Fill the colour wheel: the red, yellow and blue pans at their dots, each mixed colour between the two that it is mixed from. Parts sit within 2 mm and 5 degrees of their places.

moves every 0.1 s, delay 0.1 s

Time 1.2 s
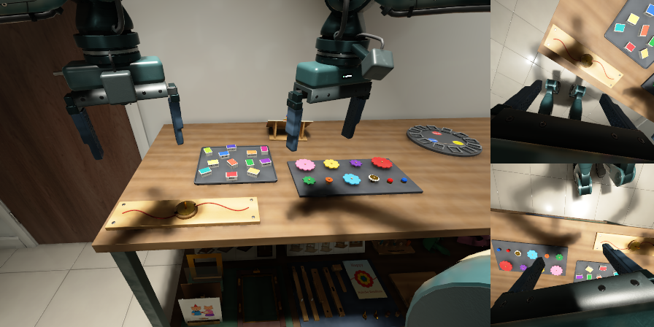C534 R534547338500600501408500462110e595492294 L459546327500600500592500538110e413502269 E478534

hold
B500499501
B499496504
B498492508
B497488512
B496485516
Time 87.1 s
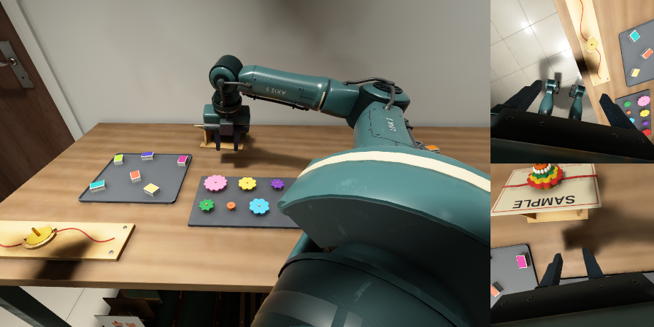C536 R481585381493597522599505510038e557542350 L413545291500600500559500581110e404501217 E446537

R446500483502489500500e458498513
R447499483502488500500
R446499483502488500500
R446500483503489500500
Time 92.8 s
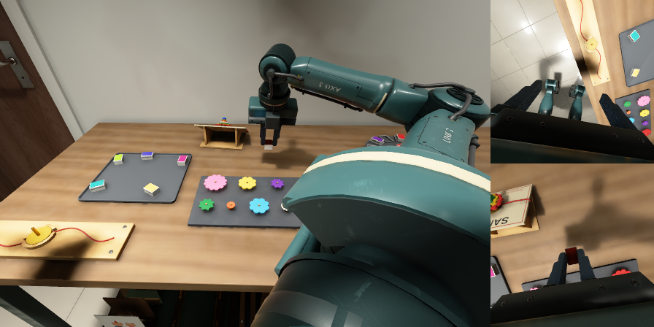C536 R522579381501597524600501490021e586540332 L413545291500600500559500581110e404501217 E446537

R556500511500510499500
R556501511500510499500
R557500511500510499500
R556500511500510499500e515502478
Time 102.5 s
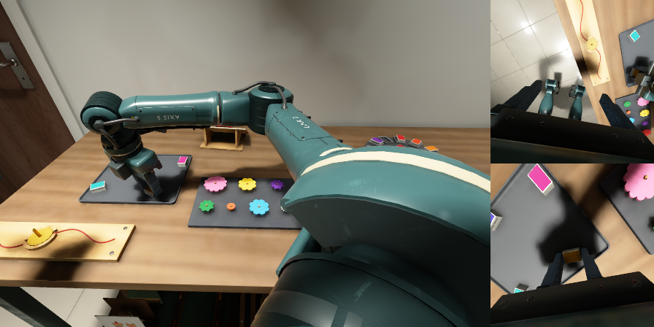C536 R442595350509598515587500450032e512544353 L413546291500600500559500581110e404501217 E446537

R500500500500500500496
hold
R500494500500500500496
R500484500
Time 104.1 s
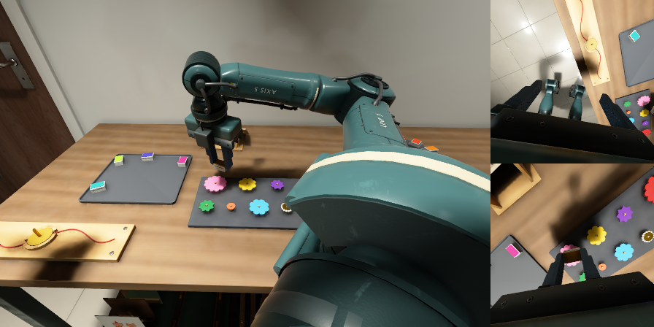C536 R491580358507599516589501454031e562540348 L413546291500600500559500581110e404501217 E446537

R552501509
R553501508499499500500
R553500508499498500500e543502466
R553500509e539504464
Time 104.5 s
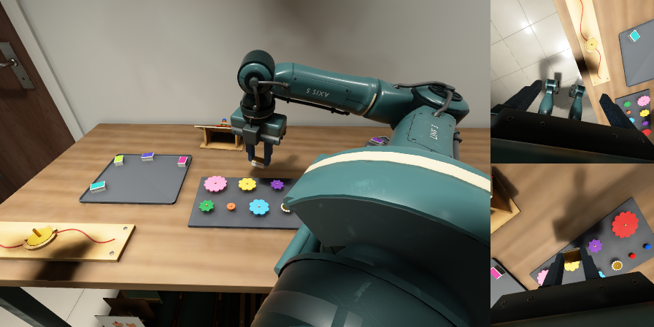C536 R514580362507599515590500457031e582540335 L413546291500600500559500581110e404501217 E446537

R553500508501499500500e535504462
R553500508501499500500e531506459
R553500509500498500500
R554500510
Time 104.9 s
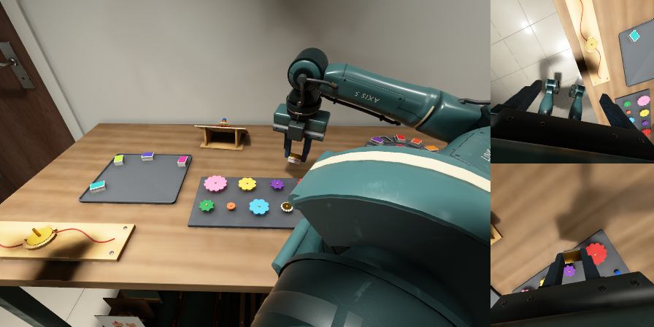C536 R538580366506599515591501459031e596542317 L413546291500600500559500581110e404501217 E446537

R553500509500499499500
R552500508501498499500e514503468
R553500509501498500500e511505471
R553500509e509504474
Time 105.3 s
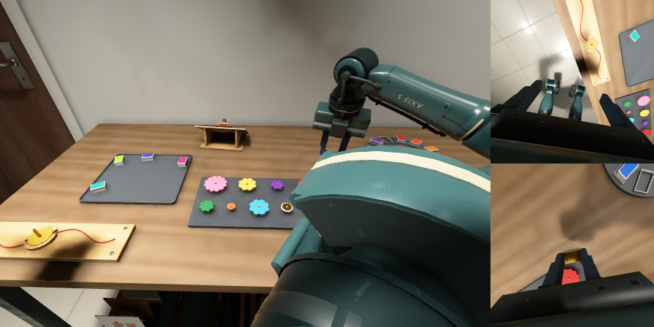C536 R561581370506599516592500461031e603544303 L413546291500600500559500581110e404501217 E446537

R553500509500499500500e507502478
R553500509500498499500e505500483
R553500509501498499500e503499488
R552499509501498500500e502501491
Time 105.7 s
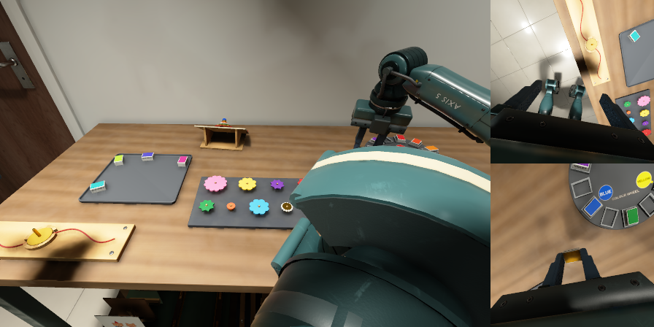C536 R584580373506599516593500463031e605544296 L413546291500600500559500581110e404501217 E446537

R554500509e501499496
R554501509500499499500e500499500
R553500509501498499500
R553499509
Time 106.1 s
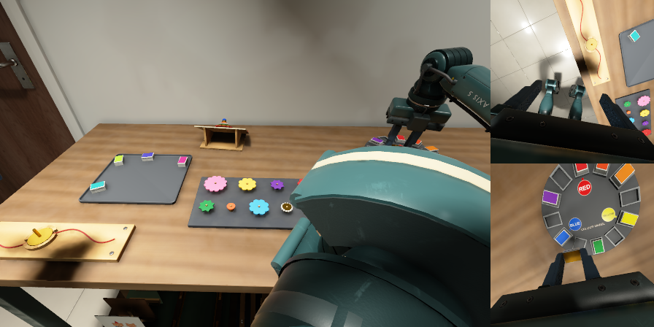C536 R611580377505599516594501465031e605544295 L413546291500600500559500581110e404501217 E446537

R552500509501498499500
R553501510
R549506509
R543514508500499499500
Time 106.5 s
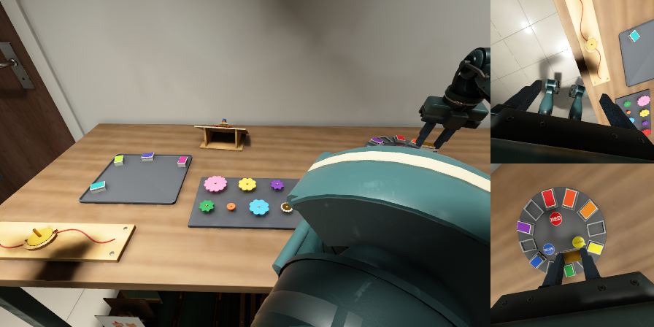C536 R630582381505599516594501467031e604541301 L413546291500600500559500581110e404501217 E446537

R533517507500498499500
R522516506
R513511504
R507507502
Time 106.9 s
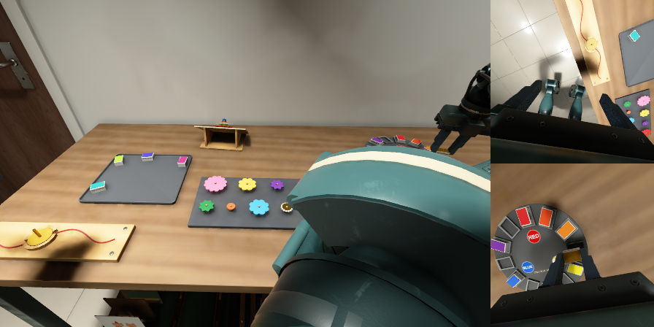C536 R641588382505599516595500468031e601542309 L413546291500600500559500581110e404501217 E446537

hold
R500501501
hold
R500500500
hold
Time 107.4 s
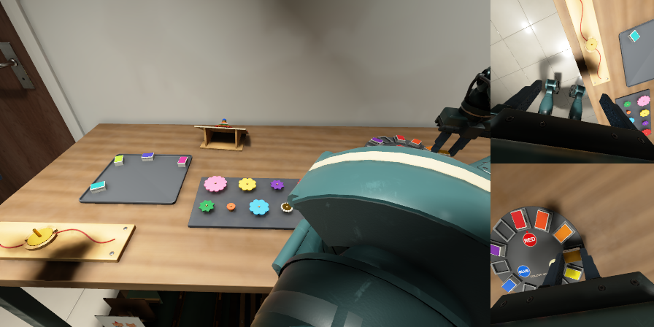C536 R642589383506599516595500468031e601542309 L413546291500600500559500581110e404501217 E446537

hold
R501504499
R502508499
R501508499
R500507500
R500506500
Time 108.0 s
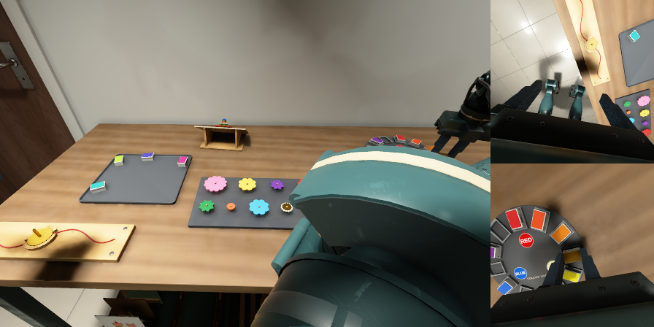C536 R642592382505599516595500468031e601544309 L413546291500600500559500581110e404501217 E446537

R500505500
R500503500
hold
hold
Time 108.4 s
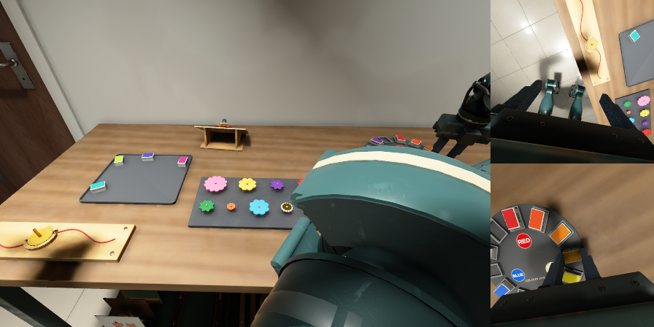C536 R642593383506599516595500468031e601544309 L413546291500600500559500581110e404501217 E446537

R500502500500500500510
R500502500500500500507
hold
hold
R500496500
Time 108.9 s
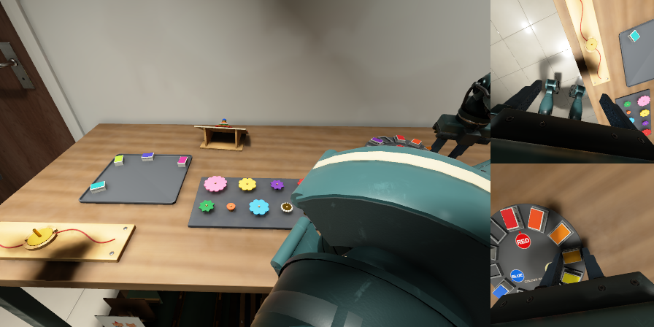C536 R642593382506599516595499468038e601544309 L413546291500600500559500581110e404501217 E446537

R500489500
R494486500500499500500e502498500
R484487501
R472491500501498500500
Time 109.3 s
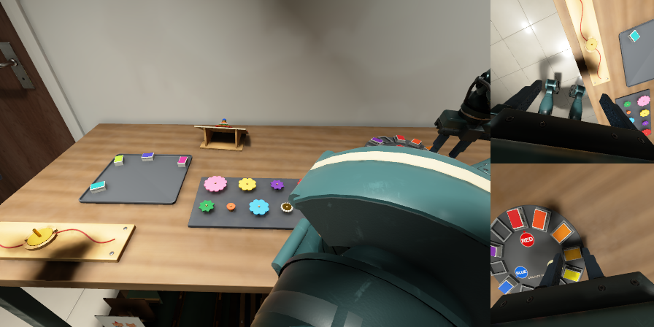C536 R640589383506599516595500469038e602543307 L413546291500600500559500581110e404501217 E446537

R460492499
R451495498500498501500
R447498499500497501500e504505484
R446500499501497501500e503507488
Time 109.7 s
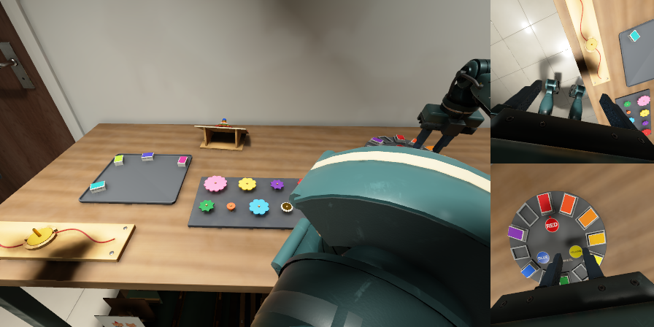C536 R622586382505598517596500472038e604544299 L413546291500600500559500581110e404501217 E446537

R446500500501498500500e501507495
R446500499500498500500
R445500500501497501500
R445501500501497501500
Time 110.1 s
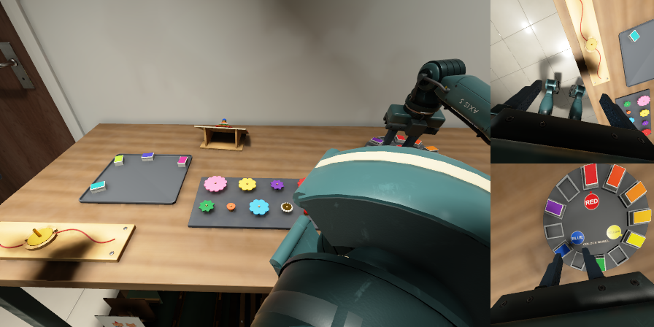C536 R599586382505598519597500475038e605546297 L413546291500600500559500581110e404501217 E446537

R445500500e497503510
R445500499500498500500e496504513
R446500499501497500500
R447500499501497500500
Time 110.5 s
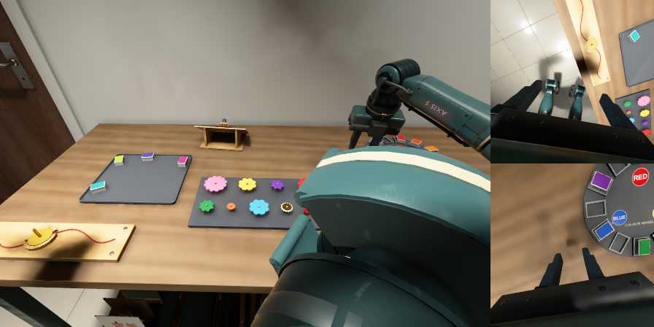C536 R576586382505598521598500479038e603546303 L413546291500600500559500581110e404501217 E446537

R446500500
R446500500501498501500e488499527
R446500500501497501500e487500527
R446500499501497500500e484499530
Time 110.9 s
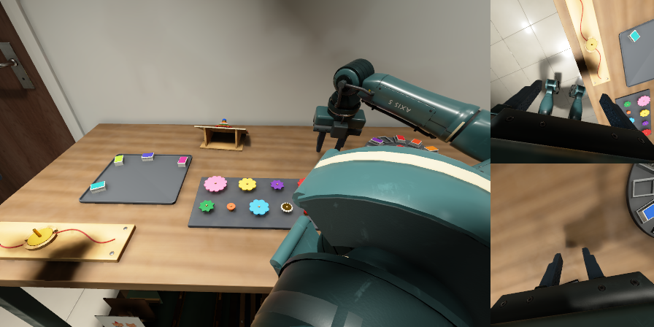C536 R552586381503597523598501482038e598545314 L413546291500600500559500581110e404501217 E446537

R447500499501498500500
R447500499501498500500
R446499500501497500500
R447500500
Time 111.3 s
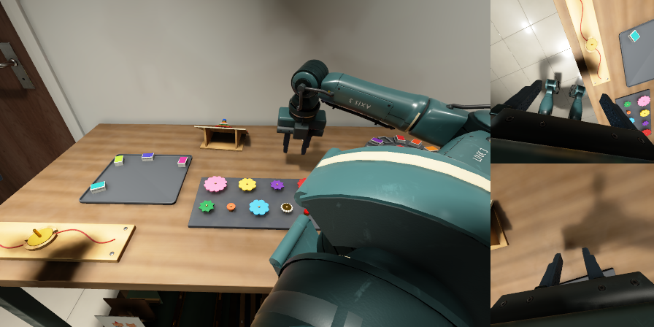C536 R529586381503597525599501486038e588543328 L413546291500600500559500581110e404501217 E446537

R447500500501498500500
R446500500501497500500
R447500500501497500500
R446500500501498500500
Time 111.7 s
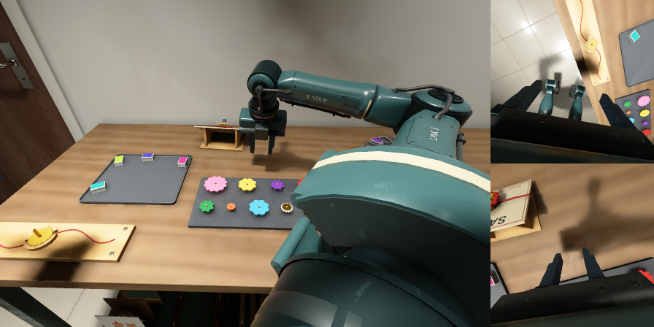C536 R505586381502596526599500490038e573541342 L413546291500600500559500581110e404501217 E446537

R446500499502498500500
R446500499502497500500
R447499500e453495517
R447500500501498500500e451493514
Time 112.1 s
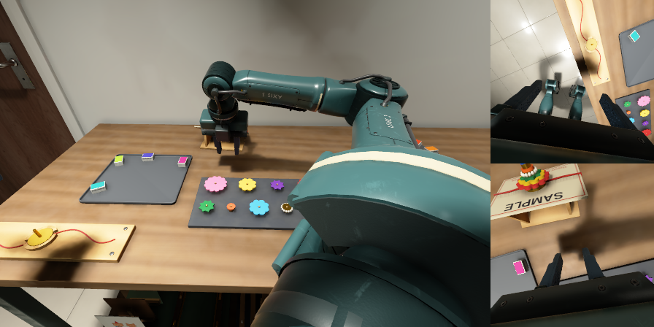C536 R482586380502596528600500493038e552539352 L413546291500600500559500581110e404501217 E446537

R447503500501497500500
R451506500502497500500
R460510500
R473511500501499500500
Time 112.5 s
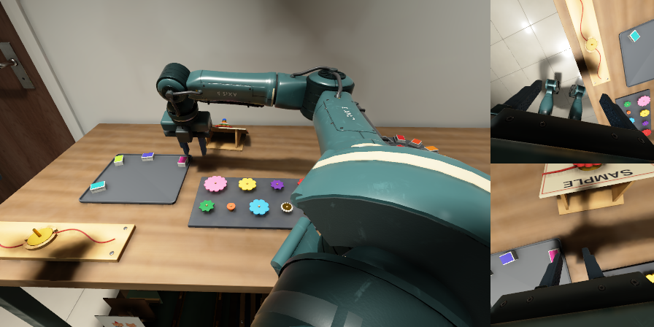C536 R460588380501595530600500497038e533538355 L413546291500600500559500581110e404501217 E446537

R484508500
R492504500
hold
hold
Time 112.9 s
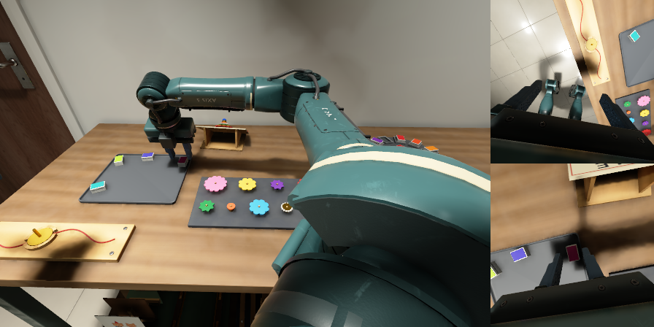C536 R454591380501595530600500497038e528539355 L413546291500600500559500581110e404501217 E446537

R501500500500499500500
hold
hold
R501503501
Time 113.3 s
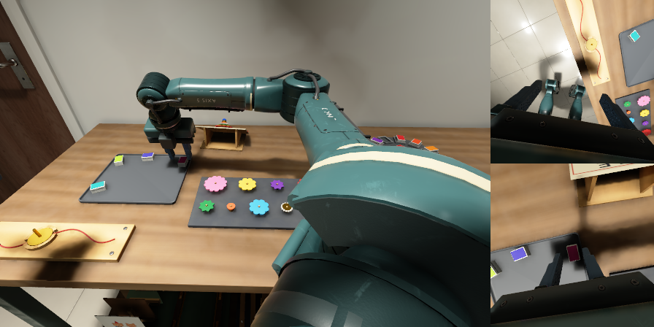C536 R454591380501595530600500498038e528539355 L413546291500600500559500581110e404501217 E446537

R502506502
R502508501
R501508500
R500506500
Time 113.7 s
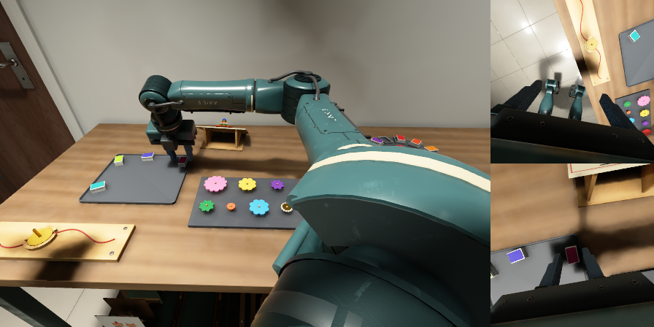C536 R454593380501595530600500498038e529540355 L413546291500600500559500581110e404501217 E446537

hold
hold
hold
R500499500500500500496
hold
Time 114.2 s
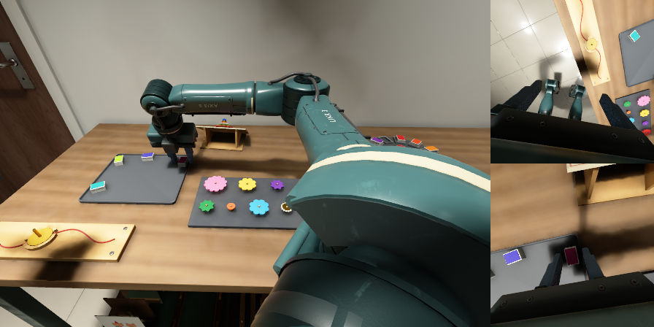C536 R454594381501595530600500498038e529540355 L413546291500600500559500581110e404501217 E446537

R500500500500500500496
R500500500500500500496
R500500500500500500496
R500500500500500500496
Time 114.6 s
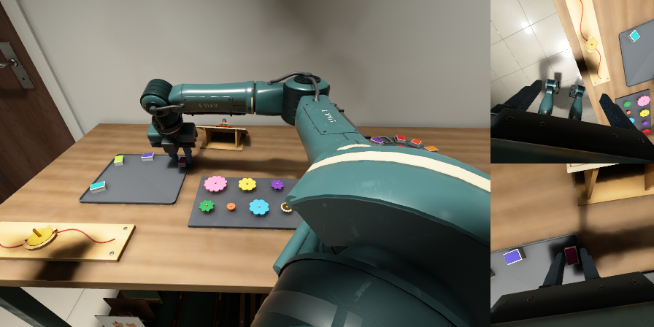C536 R454594381501595530600500498028e529540355 L413546291500600500559500581110e404501217 E446537

R500500500500500500496
R500500500500500500496
R500500500500500500496
R500500500500500500496
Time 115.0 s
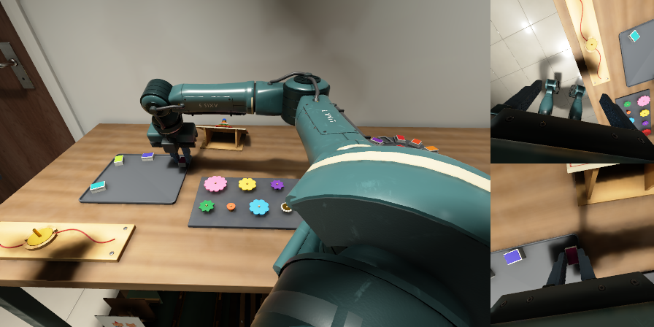C536 R454594381501595530600500498022e529540355 L413546291500600500559500581110e404501217 E446537

hold
R500500500500500500496
R500494500
R500484500
R505479500500499500500
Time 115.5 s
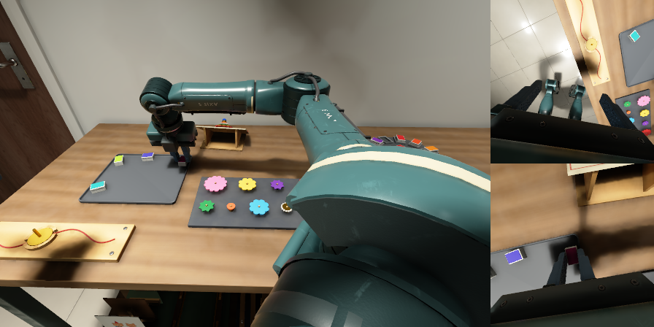C536 R454591381501595530600500498021e529539355 L413546291500600500559500581110e404501217 E446537

R515483502
R528487505500498501500
R541489508500498500500
R549492509500498500500
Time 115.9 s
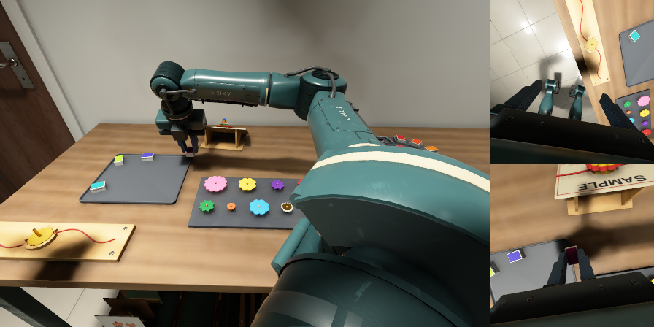C536 R466585383500595531600500501021e540538354 L413546291500600500559500581110e404501217 E446537

R553496510500498500500
R555499510500498500500
R555500510
R555501510500498500500
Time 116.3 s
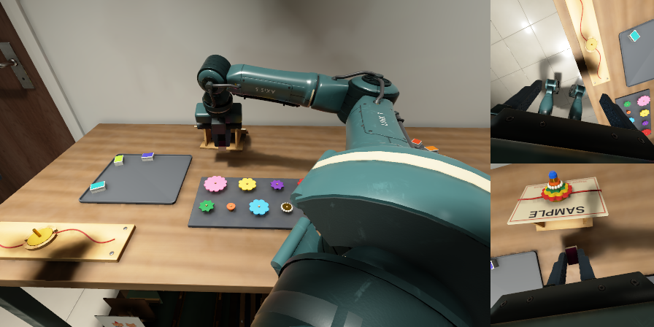C536 R489584387499595531600500503021e562539348 L413546291500600500559500581110e404501217 E446537

R555501510
R555500510500498500500
R554500510500498500500
R555500510500498500500e532506472
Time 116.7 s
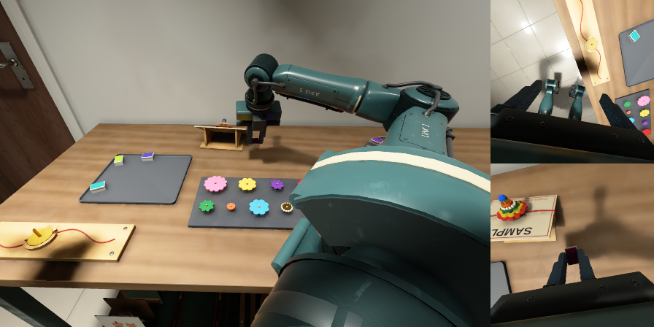C536 R513584392497595531600501507021e580541337 L413546291500600500559500581110e404501217 E446537

R555500510500498499500e527508473
R556500511500498500500e525508473
R555500510500498500500
R555501510500498500500
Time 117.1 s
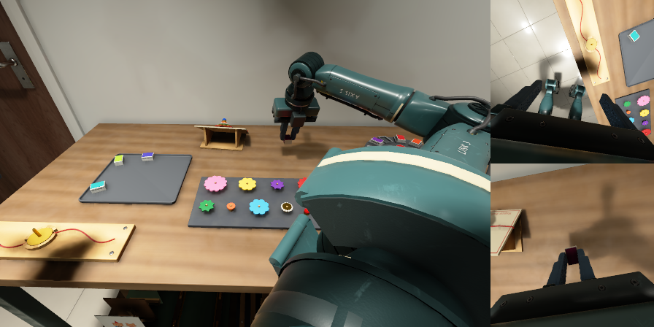C536 R537584396497595530600500510021e591544326 L413546291500600500559500581110e404501217 E446537

R556500511500498500500
R555500511500498500500e511505483
R555500510501498499500e509506485
R555500510501498499500
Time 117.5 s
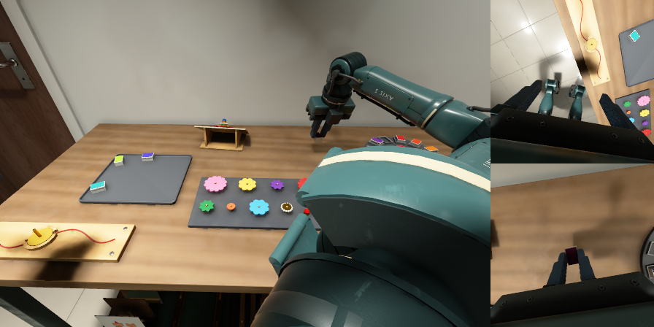C536 R564584401496595530599500513021e596546317 L413546291500600500559500581110e404501217 E446537

R555499510501498500500
R556499511500498500500
R555500511500498500500e500501499
R555500511501498499500e498501504
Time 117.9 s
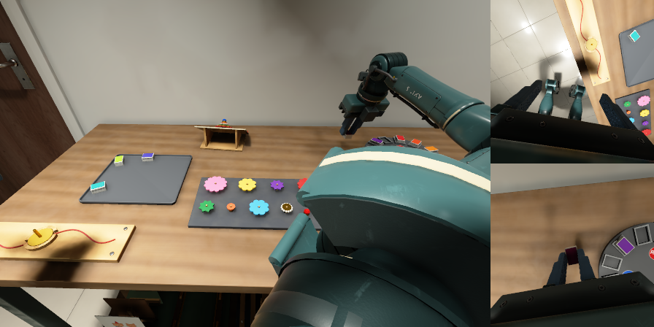C536 R586584405494595530599501516021e598546315 L413546291500600500559500581110e404501217 E446537

R554500510501498499500e496498507
R552502510501498499500e493498512
R547507509501498499500
R538510508
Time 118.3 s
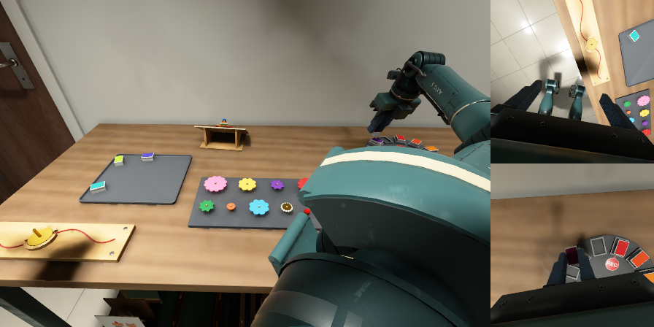C536 R608585409494595530598501519021e595545320 L413546291500600500559500581110e404501217 E446537

R526509506500499499500
R516507504500499499500
R509505502
R504502501
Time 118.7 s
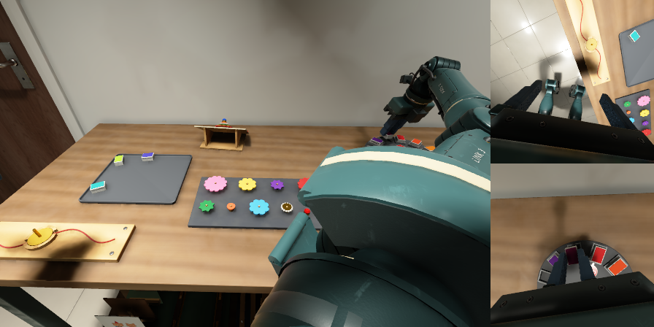C536 R617589411494595530598500520021e591544325 L413546291500600500559500581110e404501217 E446537

R501500501
R500500501
hold
hold
hold
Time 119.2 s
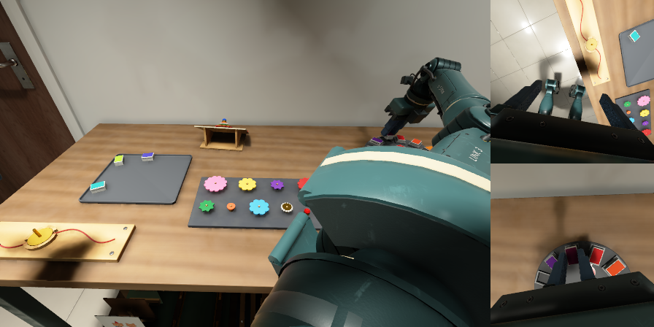C536 R617589411494595530598500520021e591544325 L413546291500600500559500581110e404501217 E446537

R500503500
R501506500
R501507500
R500507500
R500506500
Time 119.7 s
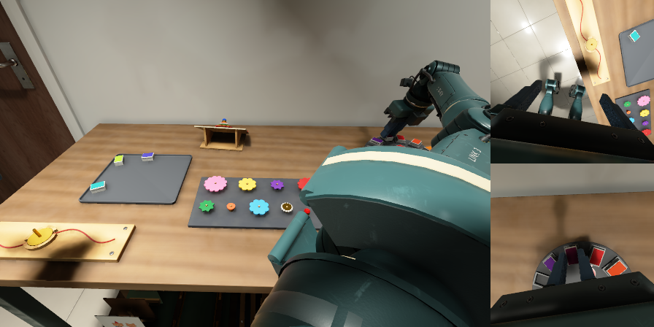C536 R617591411494595530598500520021e591545325 L413546291500600500559500581110e404501217 E446537

R500505500
hold
hold
R500501500499500500516
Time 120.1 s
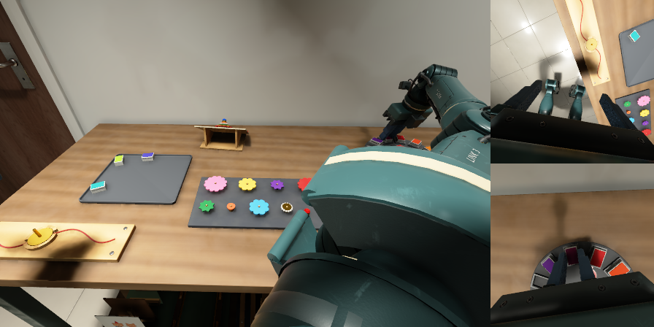C536 R617593411494595530598500520021e591545325 L413546291500600500559500581110e404501217 E446537

hold
R500501500500500500500
hold
R500499500
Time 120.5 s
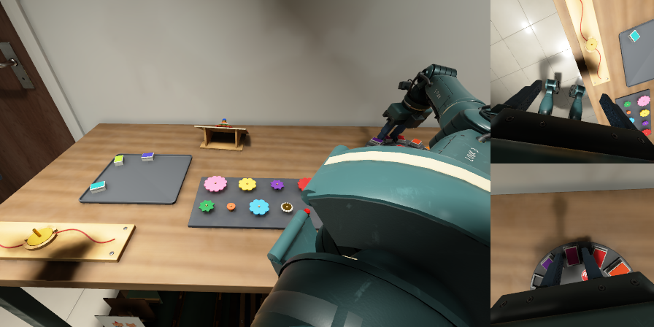C536 R617593411494595530598500520037e591545325 L413546291500600500559500581110e404501217 E446537

R500493500
R498486500
R488486498499499500500
R477490496
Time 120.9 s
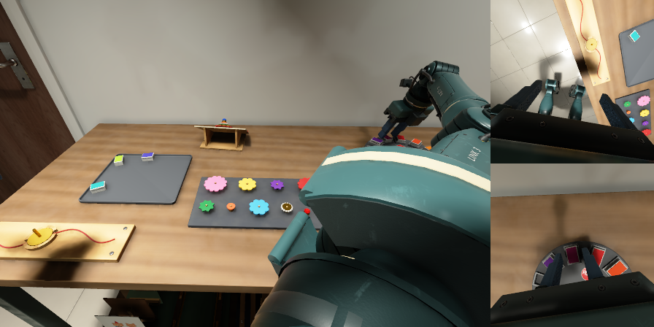C536 R616589411494595529598500520037e592544325 L413546291500600500559500581110e404501217 E446537

R465493493498499499500
R454494491498498499500e511504484
R448496490497498499500e507505487
R446499490497498500500e504503492
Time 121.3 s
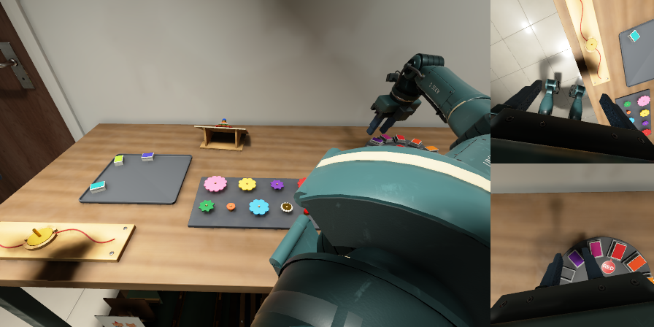C536 R600586408495596527597499523037e596545318 L413546291500600500559500581110e404501217 E446537

R445501489497498500500e502500496
R445501489498498500500e500501500
R444500489498498499500e497499506
R445500489497498499500e495499508
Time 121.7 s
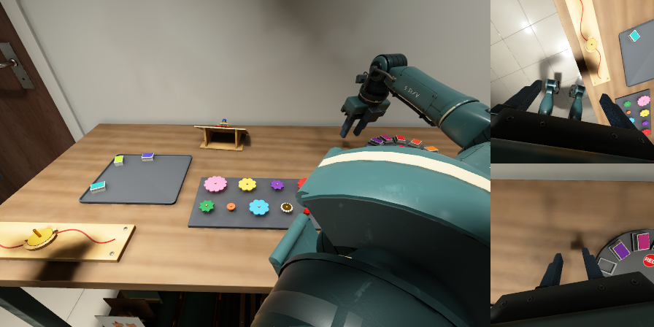C536 R576586403495597524597498525037e596545318 L413546291500600500559500581110e404501217 E446537

R445500489497498500500e493499511
R446500489497498500500e490498515
R446500488497498500500
R445500488498498500500
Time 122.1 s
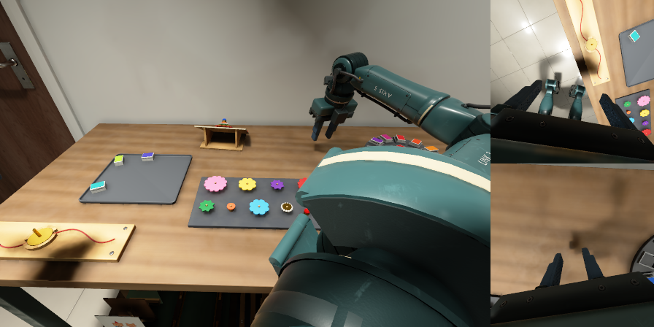C536 R552586398496598520596498528037e592544324 L413546291500600500559500581110e404501217 E446537

R446501488498498499500
R446500487498498499500
R446500487497498500500
R446500486497498500500
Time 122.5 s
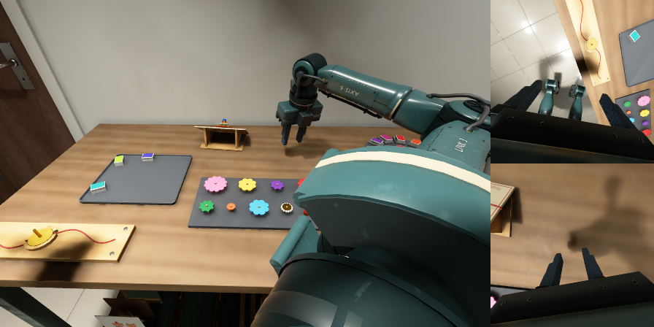C536 R529586393497598518595498530037e584542333 L413546291500600500559500581110e404501217 E446537

R446500486
R447500486498499499500
R447500485498498499500
R447500485498498500500
